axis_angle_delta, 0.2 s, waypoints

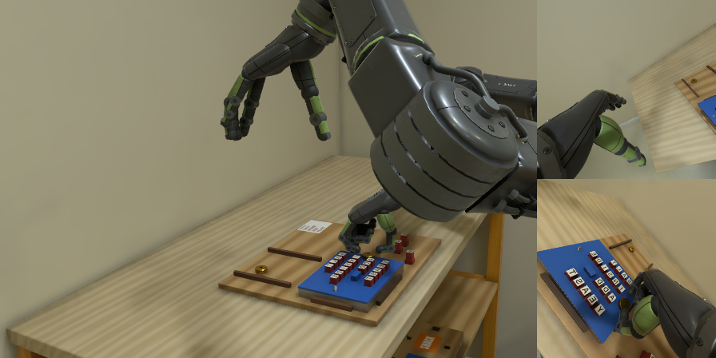R 419 -103 45, 1 4 -100, 97 23 2, 16, tips 17 25 106, 17 69 107, 6 44 73, -10 40 65, -21 39 59. L 443 254 369, 0 0 -100, -100 0 0, 96, tips 15 12 123, 21 -106 124, 4 -106 125, -13 -107 122, -28 -104 102. Base. Camera 147 936 515, 40 -87 -27, -91 -41 -5

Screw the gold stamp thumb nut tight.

right position: 0.0 0.0 -0.6; rotation: 0.98 -0.17 -0.03 2.6; gripper: 1.4; thumb: 0.0 0.1 0.0; index: 0.0 0.0 0.0; middle: 0.0 0.0 0.0; ring: 0.0 0.0 0.0; little: 0.1 0.0 -0.1
left position: 0.0 0.0 -0.1; rotation: 0.59 -0.81 0.04 0.1
